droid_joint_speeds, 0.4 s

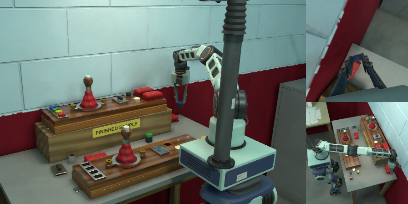R joints 36 70 37 41 -46 65 41, 707 -337 125, 17 -20 -96, -76 -65 0, 29. Torso joints 399. Base. Camera -780 907 751, 77 -55 -32, -57 -82 3

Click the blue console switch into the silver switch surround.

[0.15, -0.68, 0.09, 0.78, 0.16, 0.04, 0.17, 0.85, 0.001, 0.000, 0.000, 0.000]
